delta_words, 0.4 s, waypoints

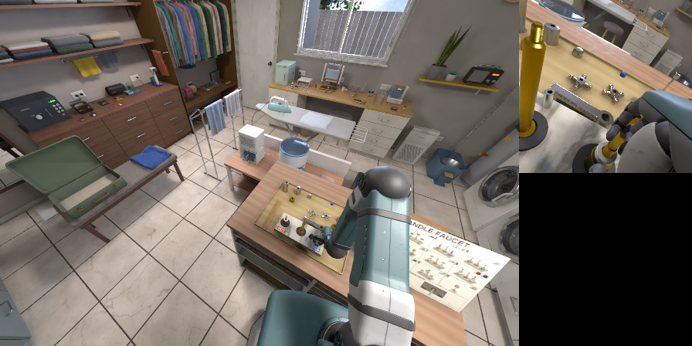R 307 876 385, -21 97 13, 60 3 80, 19, tips 17 23 107, 17 71 108, 7 44 69. Base. Camera 941, 0 71 70, 100 0 0

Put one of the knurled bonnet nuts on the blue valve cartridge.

R up 32 close 1t500501500i500499500m500500505 B500500500
